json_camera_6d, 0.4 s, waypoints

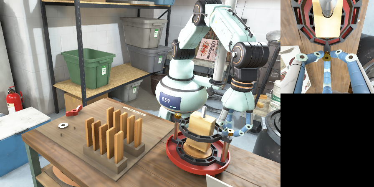R 296 122 678, -3 91 40, 94 -11 32, 18, tips 0 -18 146, 15 8 145, -15 8 145. Base. Camera 549, 4 -92 -39
{"arm": {"position": [0.296, 0.122, 0.678], "rotation": [-0.342, -0.389, 0.856, 0.939, -0.111, 0.325], "gripper": 0.018, "thumb": [0.000, -0.018, 0.146], "index": [0.015, 0.008, 0.145], "middle": [-0.015, 0.008, 0.145]}, "base": [0.000, 0.000, 0.000]}

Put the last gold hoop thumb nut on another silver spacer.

{"arm": {"position": [0.296, 0.134, 0.683], "rotation": [-0.341, -0.386, 0.857, 0.939, -0.113, 0.323], "gripper": 0.003, "thumb": [0.000, -0.005, 0.140], "index": [0.001, -0.004, 0.136], "middle": [-0.002, -0.001, 0.138]}, "base": [0.000, 0.000, 0.000]}
